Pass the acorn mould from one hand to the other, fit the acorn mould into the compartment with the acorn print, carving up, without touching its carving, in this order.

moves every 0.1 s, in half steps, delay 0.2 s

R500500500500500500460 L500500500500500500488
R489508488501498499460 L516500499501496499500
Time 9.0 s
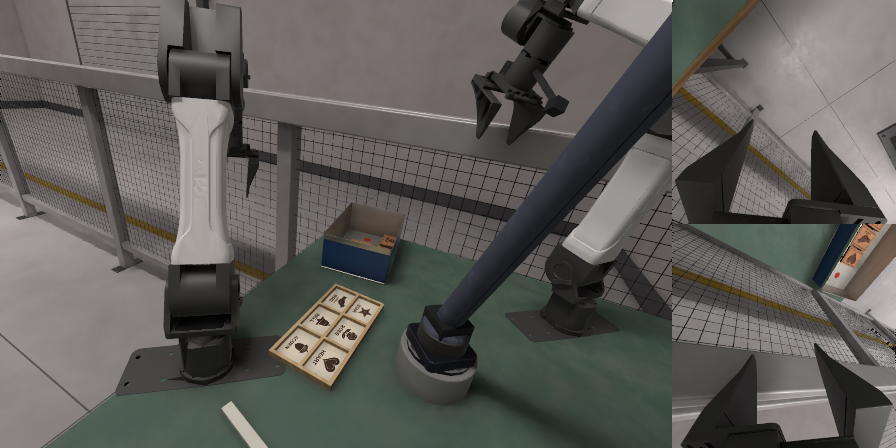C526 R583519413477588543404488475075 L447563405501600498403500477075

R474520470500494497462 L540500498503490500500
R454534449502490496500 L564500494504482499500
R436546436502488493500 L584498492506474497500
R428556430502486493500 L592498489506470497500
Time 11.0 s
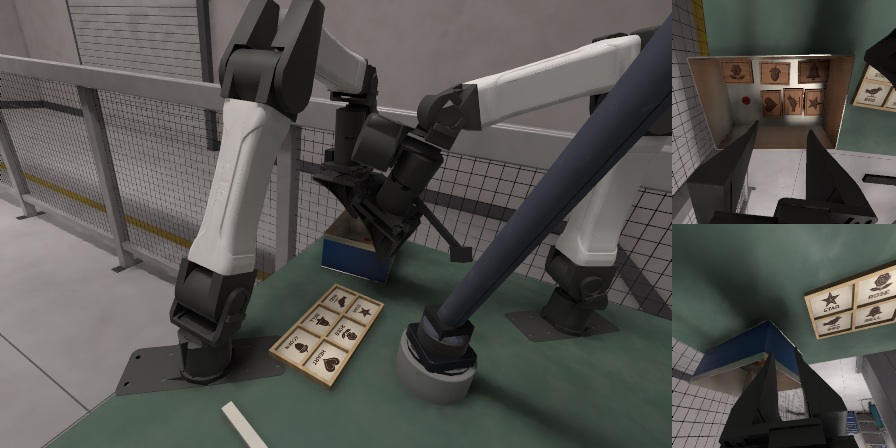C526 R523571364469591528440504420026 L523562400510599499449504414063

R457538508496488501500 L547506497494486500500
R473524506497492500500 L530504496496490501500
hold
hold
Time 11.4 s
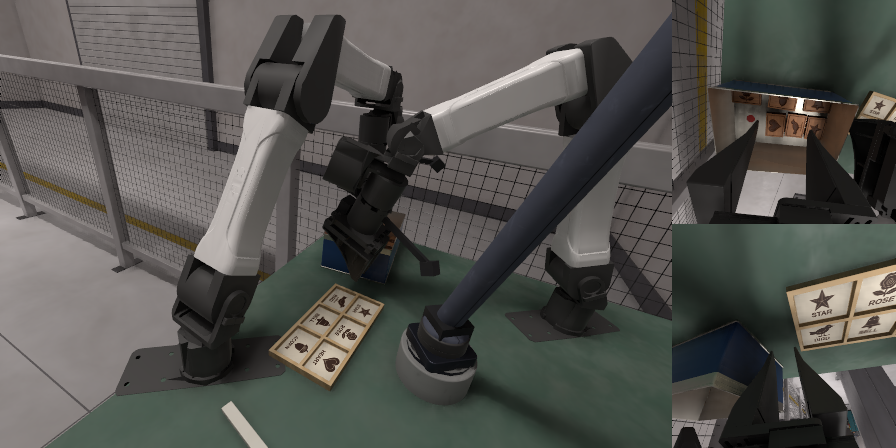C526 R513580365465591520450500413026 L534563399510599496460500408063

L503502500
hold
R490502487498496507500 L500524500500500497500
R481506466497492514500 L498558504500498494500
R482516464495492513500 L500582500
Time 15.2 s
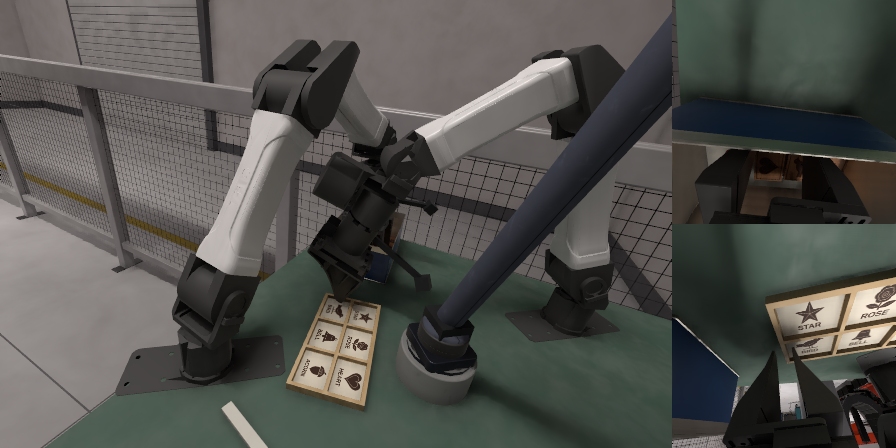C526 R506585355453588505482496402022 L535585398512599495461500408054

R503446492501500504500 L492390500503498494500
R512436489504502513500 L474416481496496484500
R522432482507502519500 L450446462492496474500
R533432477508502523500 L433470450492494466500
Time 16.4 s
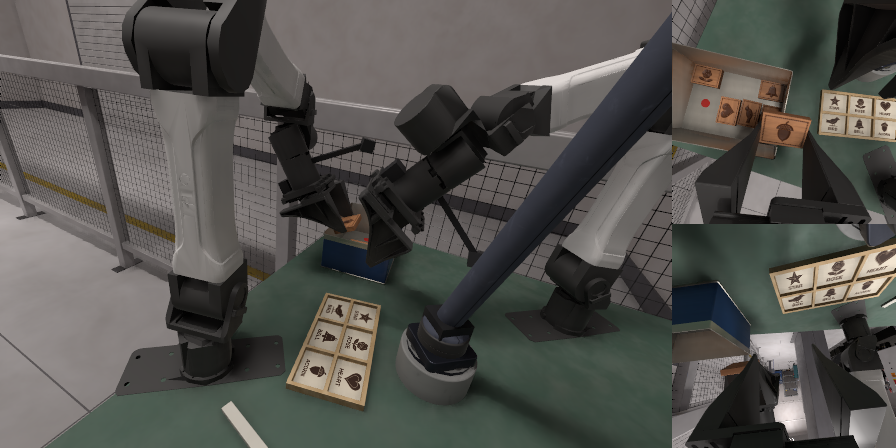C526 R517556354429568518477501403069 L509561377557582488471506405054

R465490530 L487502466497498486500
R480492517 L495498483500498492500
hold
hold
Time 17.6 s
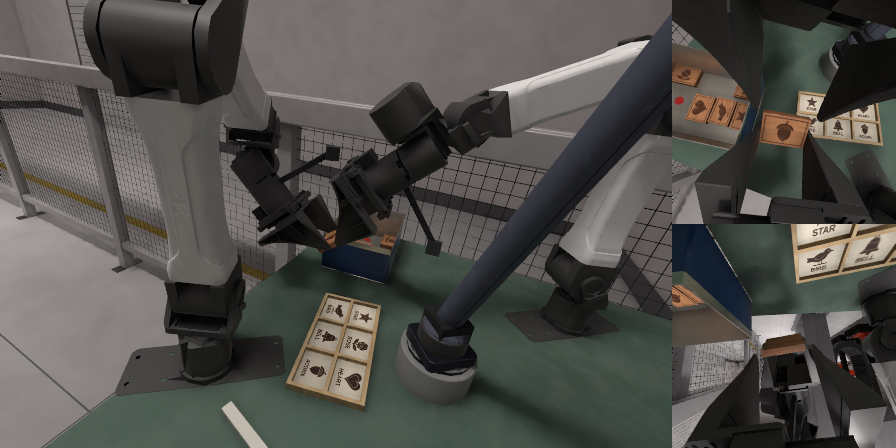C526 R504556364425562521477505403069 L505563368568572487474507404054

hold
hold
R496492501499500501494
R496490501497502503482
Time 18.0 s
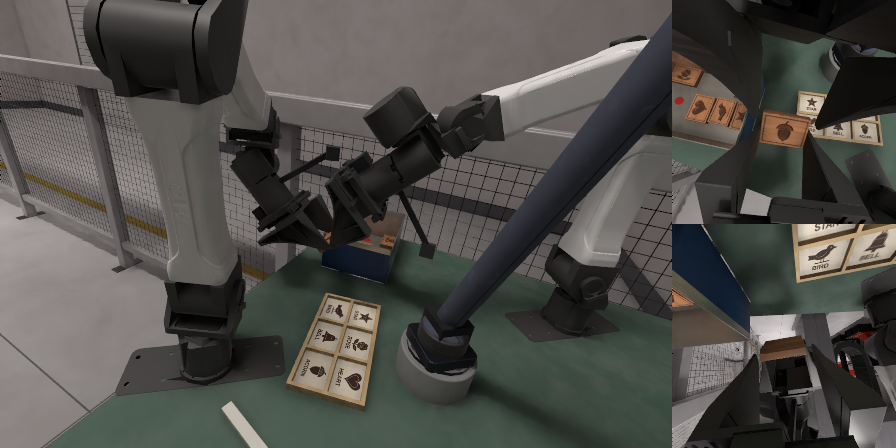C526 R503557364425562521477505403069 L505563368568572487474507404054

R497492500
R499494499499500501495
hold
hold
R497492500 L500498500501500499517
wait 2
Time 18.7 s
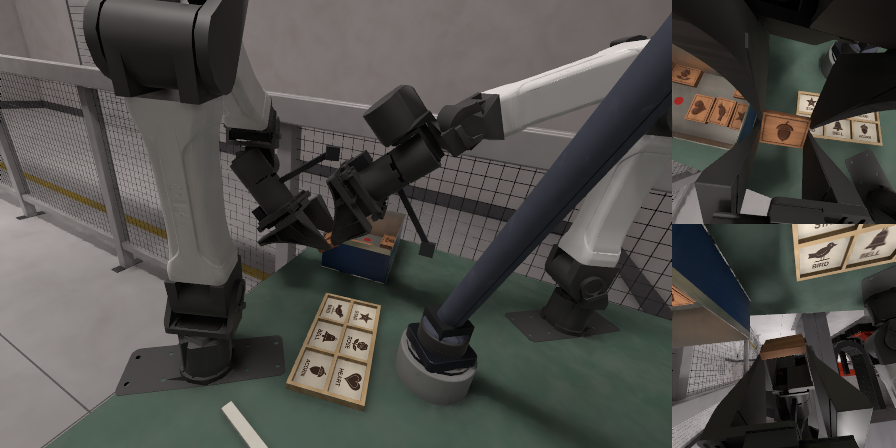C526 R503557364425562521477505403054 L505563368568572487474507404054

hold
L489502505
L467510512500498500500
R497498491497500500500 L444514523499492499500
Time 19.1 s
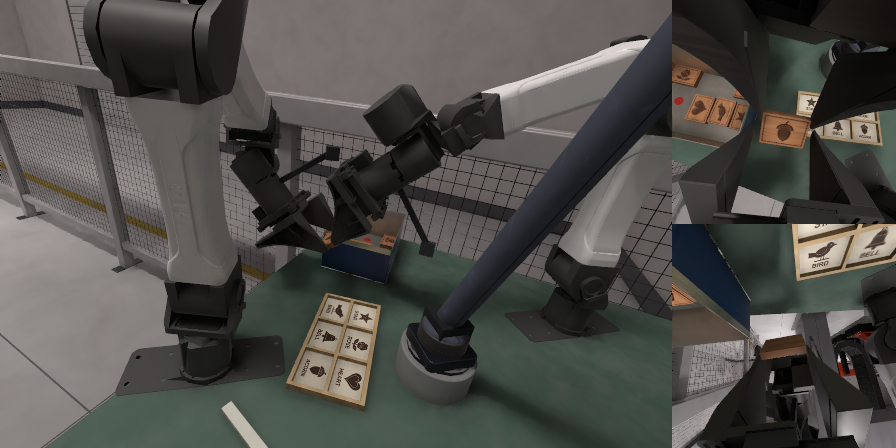C526 R503557364425562521477505403054 L505563368568572487474507404071

R496506479497500494500 L428512535502484496500
R484520474495500486500 L418504545506474494500
R461536476492498477500 L414492552509466492500
R442548486489498471500 L411484557510460490500
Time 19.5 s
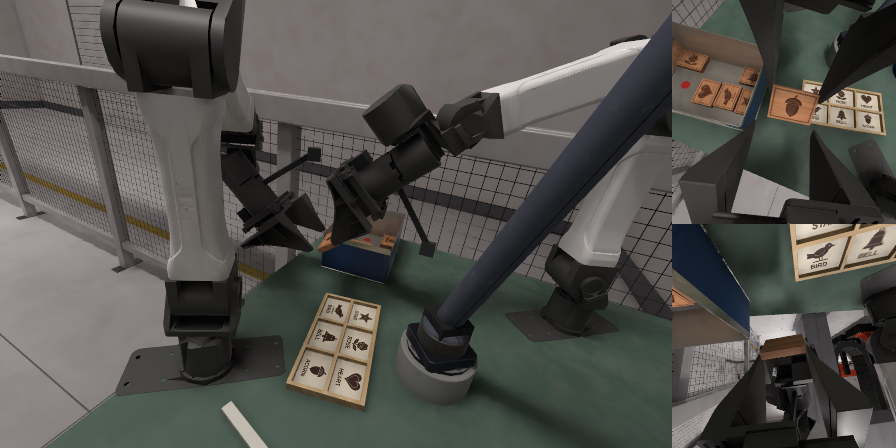C526 R503557363426564521477504403054 L496565372569571490479507403071

R432558487489498469500 L411484560510458490500
R437556491489500471500 L410486559510458490500
R446550496491500479500 L415486556509460492500
R460538499492498486500 L430488548507468493500
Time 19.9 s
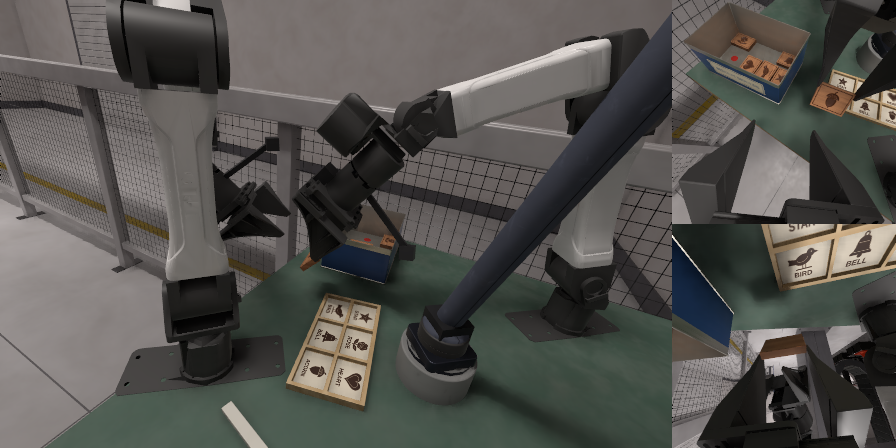C526 R493565359437576515479502402054 L479563383572568512504513401071

R472526499493498490500 L450492534506478494500
R483516500496500493500 L470496521503486497500
hold
L494498506
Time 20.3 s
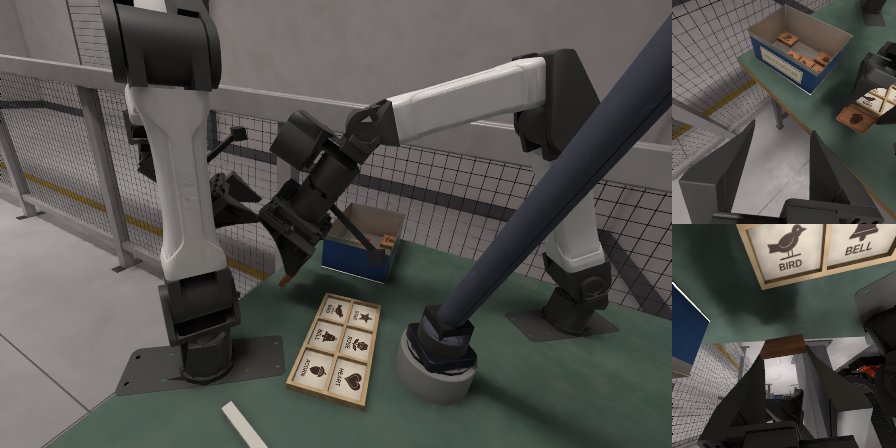C526 R485572359445583510480499402054 L466561392571564530525517405071

hold
hold
R501516504499500501509
R501528507498500504500
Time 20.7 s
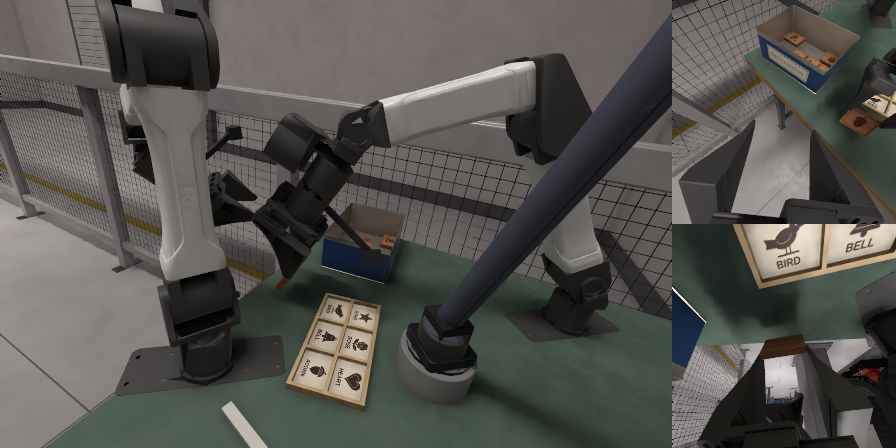C526 R484573359446584510480498402054 L465561392570564532527517405071

R504534504500500506500
R506526500501500507500
R507516502499500496500
R514522503495502477500
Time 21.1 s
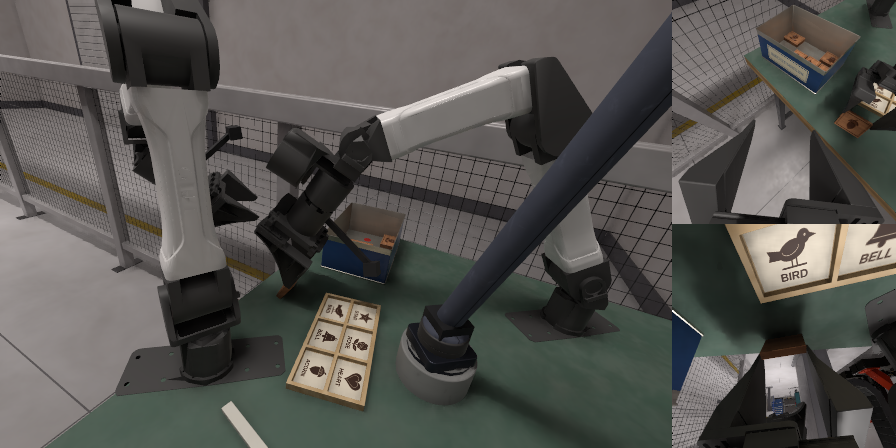C526 R485578359445583509480498402054 L465561392570564532527517405071

R520526498492500466500
R523532498492500460500
R528536498492500457500
R528540498492502457500
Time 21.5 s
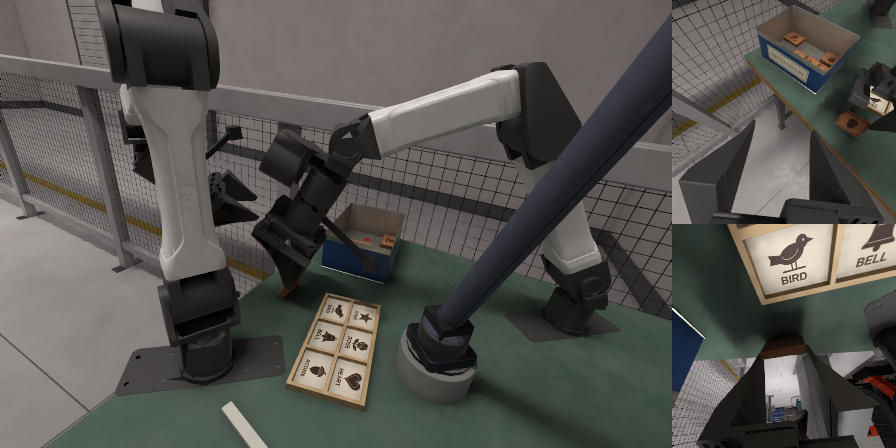C526 R485579359453588507480497402055 L465561392570564532527517405071

R527538499496502467500
R521528499
R517500500499500490509
R518472496
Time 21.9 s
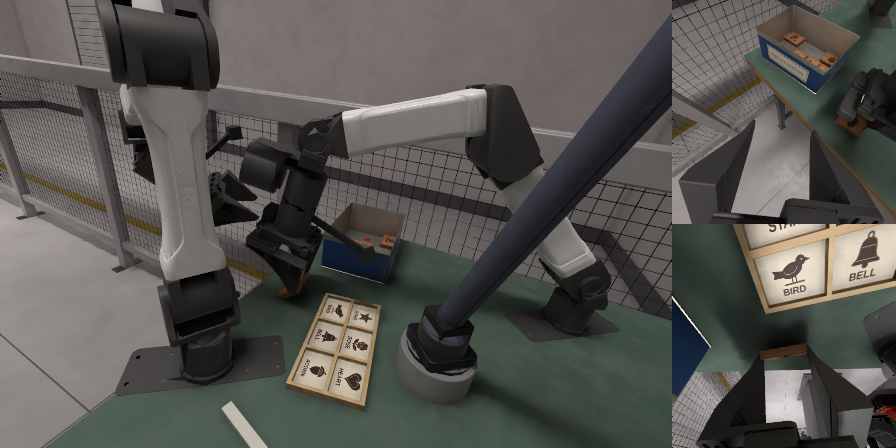C526 R487582358469595504479497402055 L465561392570564532527517405071

R533454465
R549440439499502499500
R552430409497504500500
R543430398494506500500
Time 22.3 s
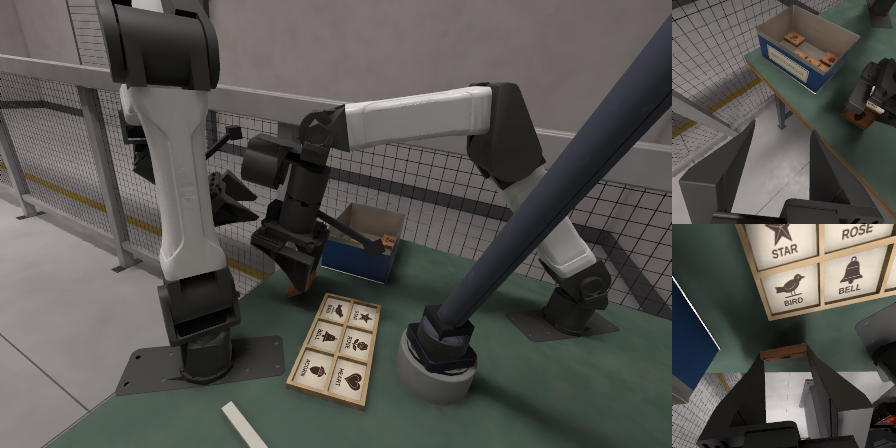C526 R492578355474596503479498402055 L465561392570564532527517405071

R536446393494506494500
R532466392493506490500
R525484385490504493500
R518506386489502500500
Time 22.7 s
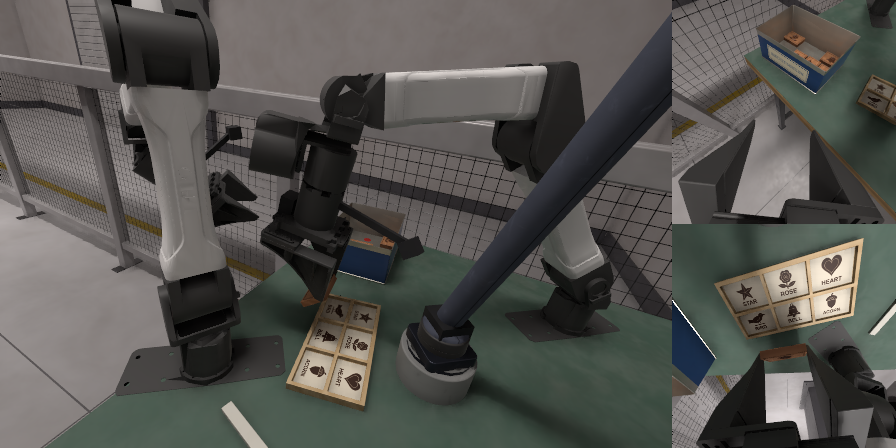C526 R500568335477597501476495403055 L465561392570564532527517405071

R510534413490494504500
R504554444491490508500
R502552468493488510500
R499534484494492511500
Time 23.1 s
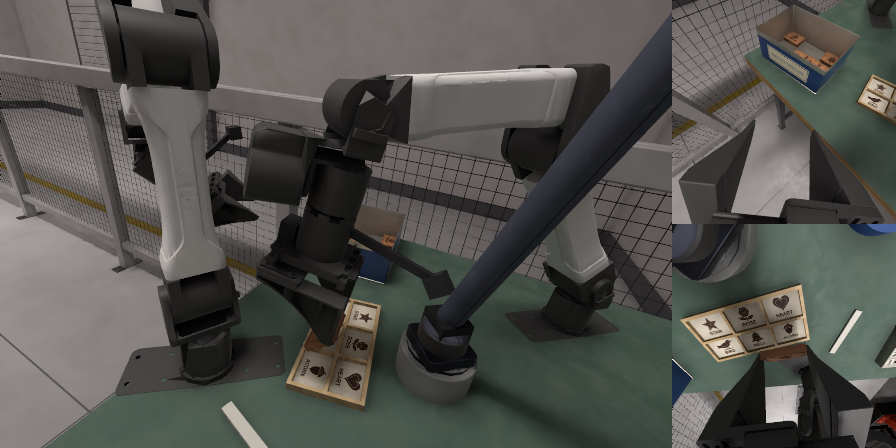C526 R502570317476597494477489403055 L465561392570564532527517405071

R497512494
R497500497
R499496499499498501500
hold
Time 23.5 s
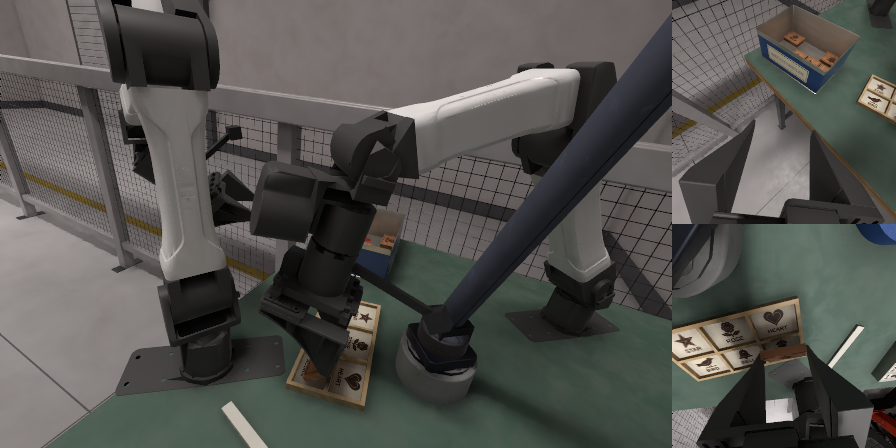C526 R502577314472596491481485403055 L465561392570564532527517405071

hold
R490502507496500507500
R480508517494504511500
R483508519493504510500
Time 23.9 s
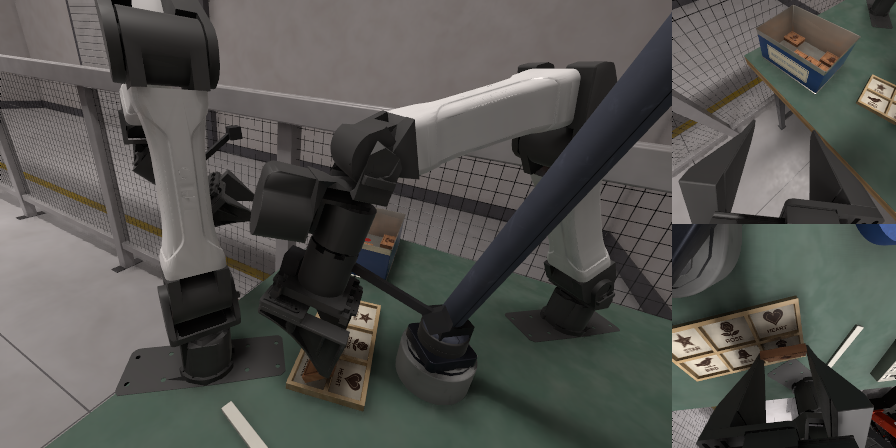C526 R502578314472596490482485403055 L465561392570564532527517405071

R491504517497502506500
R500504506508500500500
R503510494518500496500
R502518496521502496500
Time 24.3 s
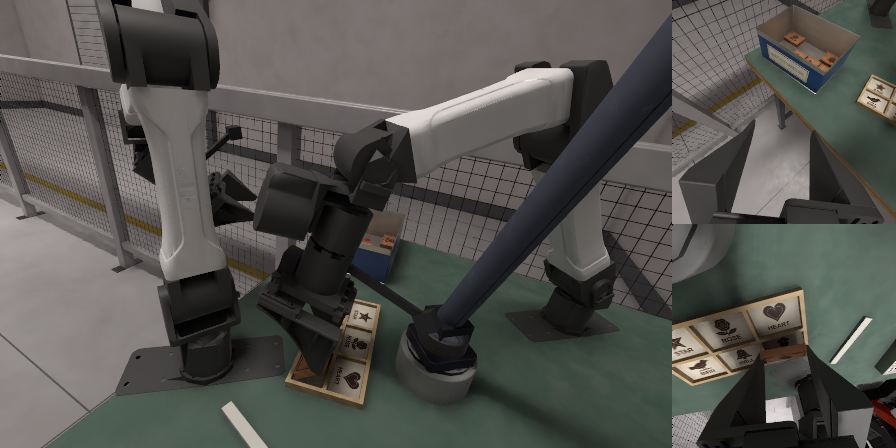C526 R500580316468594490481483403055 L465561392570564532527517405071

R502526496516502499500
R502526496510502502500
R499526499
R499526499501500501500
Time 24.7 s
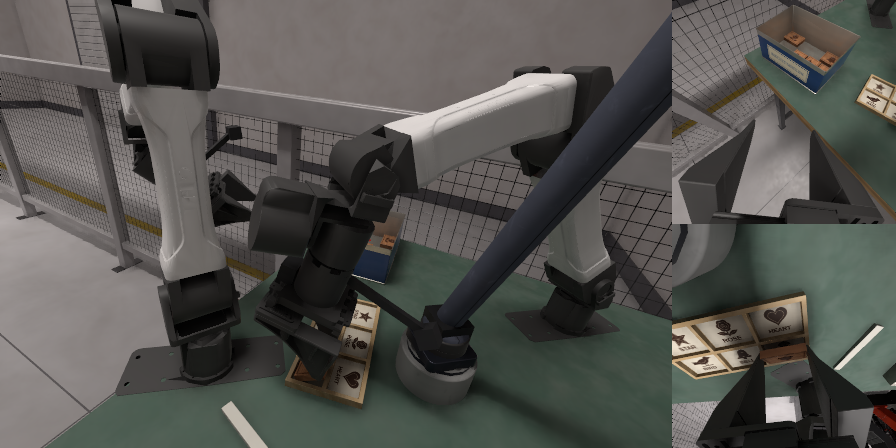C526 R500582316468595500480493402055 L465561392570564532527517405071

R499522499501500501500
hold
hold
R499502501500500500500
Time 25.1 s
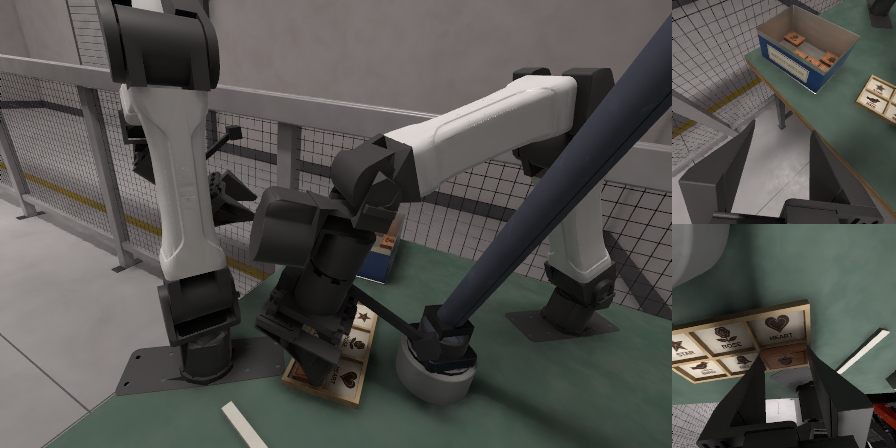C526 R500584316467594500480493402055 L465561392570564532527517405071

R496492501
R491492503
R484496507500500500500
R483500508
R487504507
R494510503
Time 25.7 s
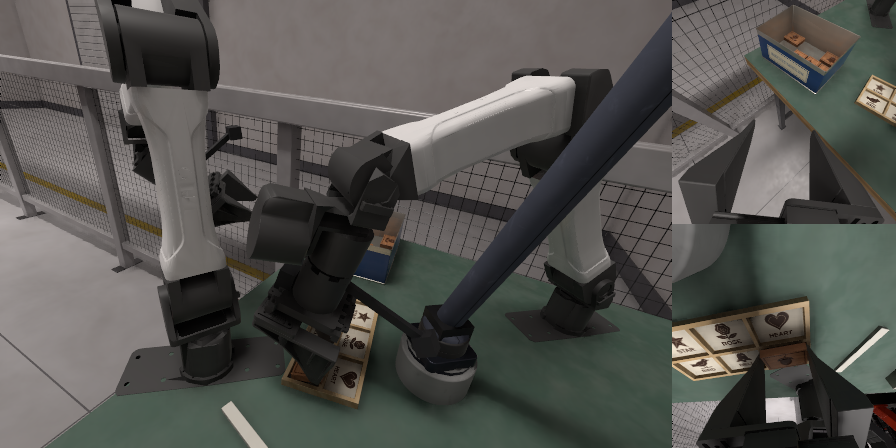C526 R499583317468595501479494402055 L465561392570564532527517405071

R499518501
hold
R500514503
hold
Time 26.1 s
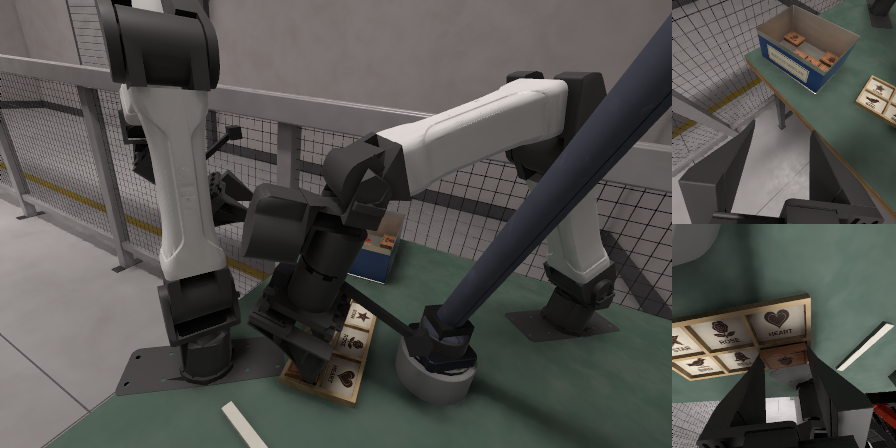C526 R498584317467594500479493402055 L465561392570564532527517405071

hold
R500504500500502500500
R499494499500504500500
R496496501500506500500
R494500503500508500500
R494508503500506500500
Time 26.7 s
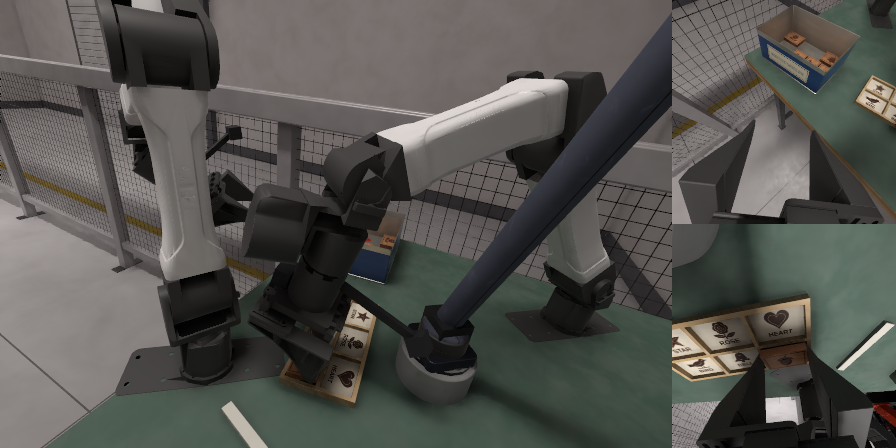C526 R498583317467595501478493403055 L465561392570564532527517405071

R499514499
hold
hold
R499514501500502500510
hold
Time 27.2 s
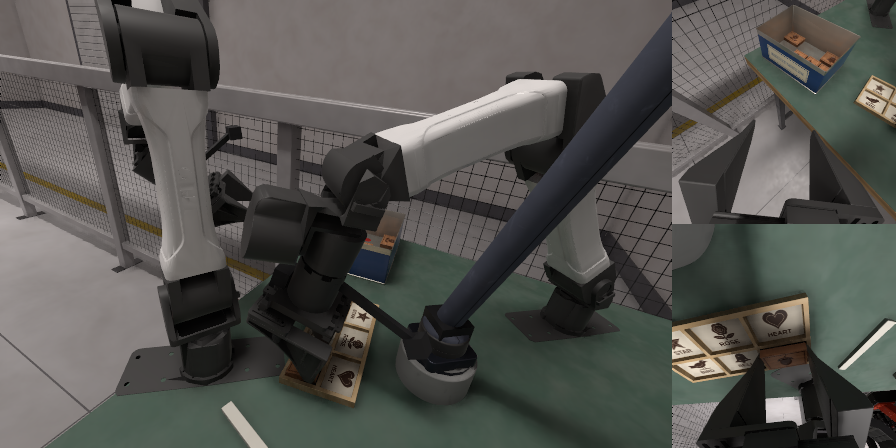C526 R498584317467595501476493403055 L465561392570564532527517405071

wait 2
R501512501
R501496501500500500500
R500474503
R501440499
R497408500
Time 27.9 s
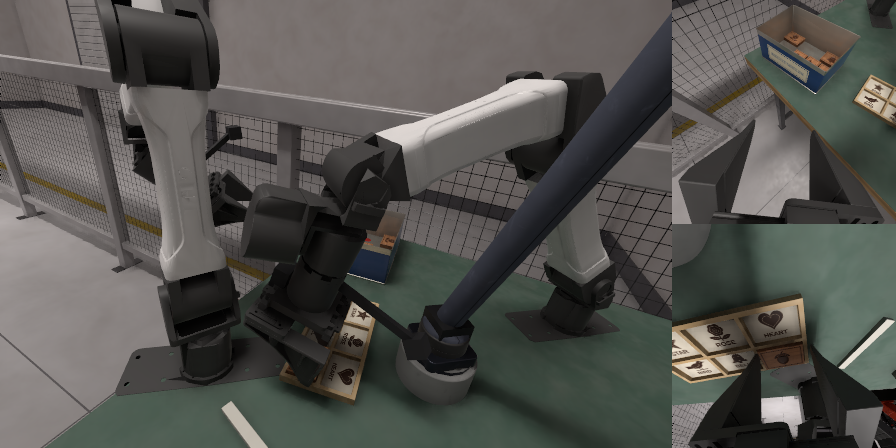C526 R498583317467594501476493403065 L465561392570564532527517405071

R497406500
R500418500500500500500
R501438501
R500456500
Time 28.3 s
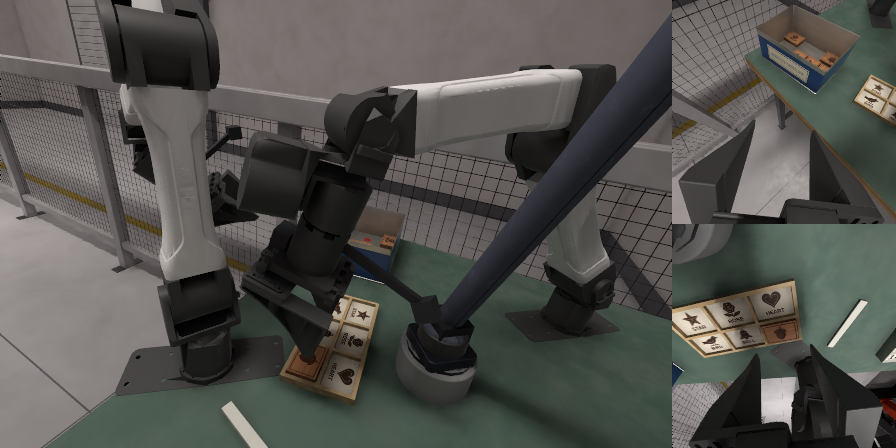C526 R498569317467595501476493403065 L465561392570564532527517405071

R503480497
hold
hold
hold
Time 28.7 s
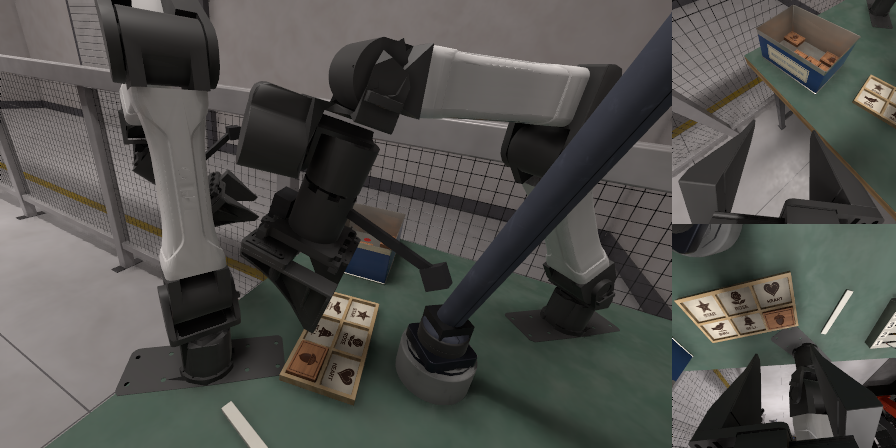C526 R498561317467594501476493403065 L465561392570564532527517405071

hold
hold
hold
hold
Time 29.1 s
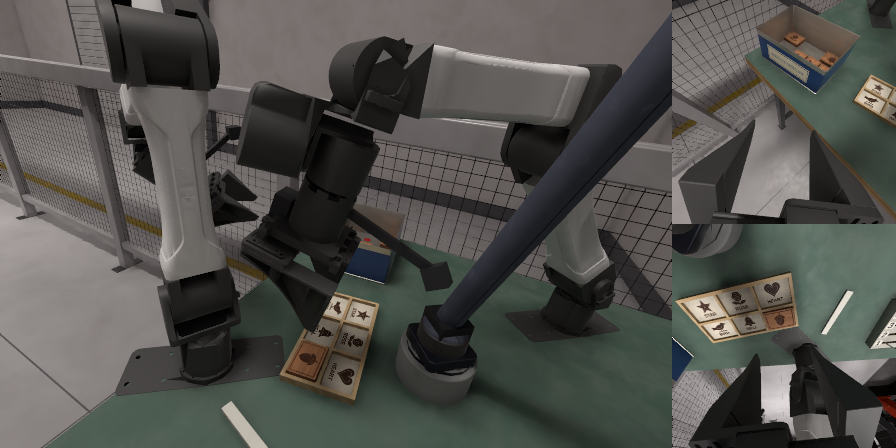C526 R498561317467594501476493403065 L465561392570564532527517405071

hold
hold
hold
hold
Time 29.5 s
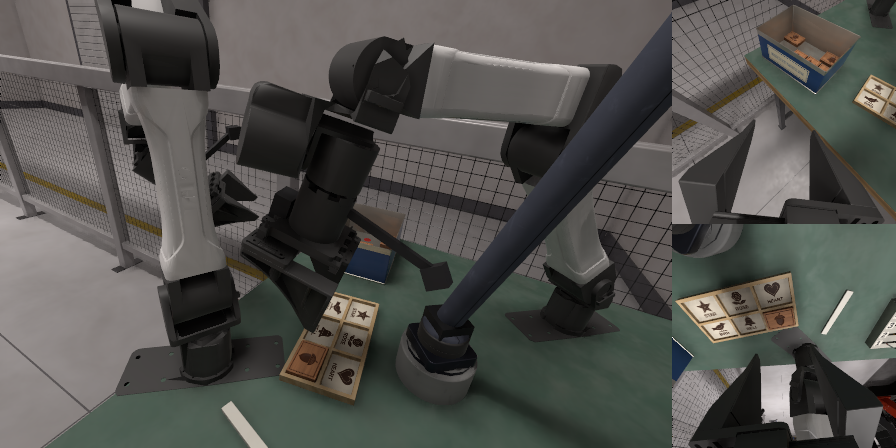C526 R498561317467594501476493403065 L465561392570564532527517405071

done
